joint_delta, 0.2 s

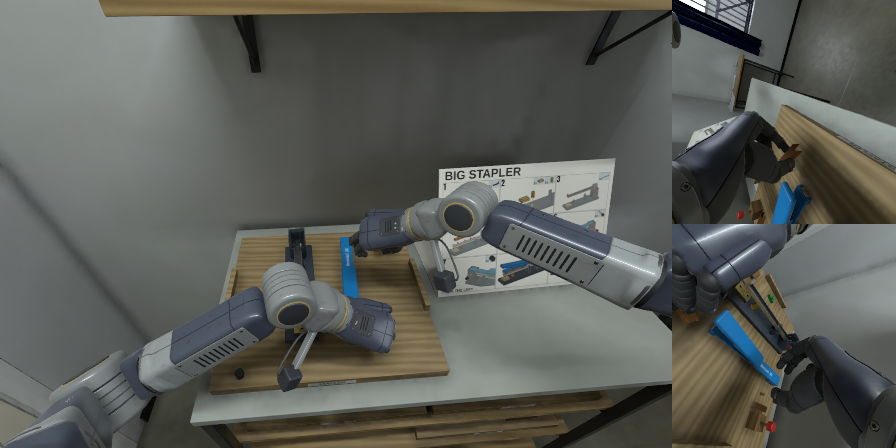R joints 36 87 -91 89 93 -43 -53, 563 -30 151, 50 3 -87, -5 100 0, 29, tips 15 25 124, 24 69 126, 6 68 125, -10 41 66, -21 39 60. L joints 35 46 -80 111 54 -68 -49, 408 -28 76, 45 -8 -89, 22 98 2, 2, tips 15 -34 124, 16 -57 126, 7 -44 65, -10 -41 58, -21 -40 52. Torso joints 561. Base. Camera 118 8 611, 75 7 -66, 10 -100 0

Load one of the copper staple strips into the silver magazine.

R500501500500500500500500t500499500i500500500m500500500r500500500l499500499 L497540531541476444599498t501489497i502510496m500500498r500499499l500499500
